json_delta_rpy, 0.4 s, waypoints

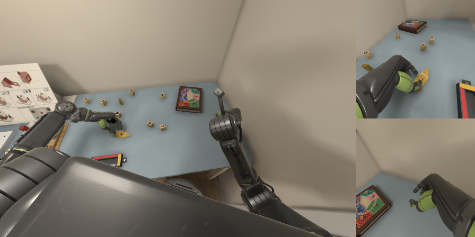R 455 -71 162, 52 33 -79, 52 -85 -1, 12, tips 15 28 124, 15 66 126, 6 44 75, -10 40 66, -21 40 59. L 296 417 39, -24 -43 -87, -88 48 0, 11, tips 15 -28 124, 15 -66 126, 6 -44 74, -10 -40 66, -21 -38 59. Base. Camera 89 23 609, 54 16 -83, 28 -96 0

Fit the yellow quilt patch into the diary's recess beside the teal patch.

{"right": {"position": {"x": 0.1, "y": 0.0, "z": -0.1}, "thumb": {"thumb_x": -0.5, "thumb_y": -0.2, "thumb_z": 0.0}, "index": {"index_x": -0.2, "index_y": -0.2, "index_z": 0.0}, "middle": {"middle_x": -0.1, "middle_y": 0.1, "middle_z": 0.2}, "ring": {"ring_x": 0.0, "ring_y": -0.1, "ring_z": 0.0}, "little": {"little_x": 0.3, "little_y": 0.0, "little_z": 0.1}}, "left": {"position": {"x": -2.0, "y": -6.3, "z": -18.3}, "rotation": {"roll": -0.1, "pitch": 0.0, "yaw": -0.5}, "grip": 0.04, "thumb": {"thumb_x": 0.0, "thumb_y": -5.0, "thumb_z": 0.0}, "index": {"index_x": 0.0, "index_y": 6.0, "index_z": 0.0}, "middle": {"middle_x": -0.1, "middle_y": -0.1, "middle_z": -0.1}, "little": {"little_x": 0.3, "little_y": 0.0, "little_z": -0.6}}, "base": {"forward": 0.0, "left": 0.1, "turn_left": 0.0}}
